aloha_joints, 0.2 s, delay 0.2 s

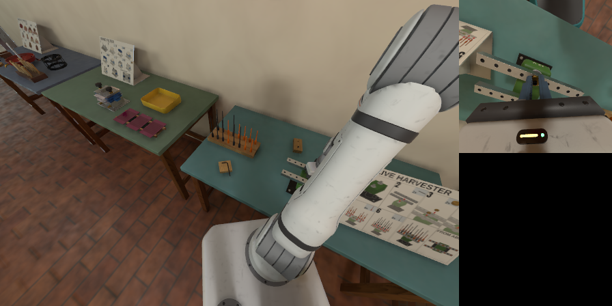R joints 46 20 138 0 21 143, 300 -254 165, 1 -1 -100, 15 99 -1, 13. Torso joints 543. Base. Camera -1 140 808, 61 -7 -79, -12 -99 0
[0.811, 0.344, 2.409, -0.009, 0.374, 2.492, 0.12, 0.543, 0.000, 0.000, 0.000]

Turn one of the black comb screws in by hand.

[0.793, 0.373, 2.354, -0.005, 0.406, 2.507, 0.11, 0.543, 0.000, 0.000, 0.000]
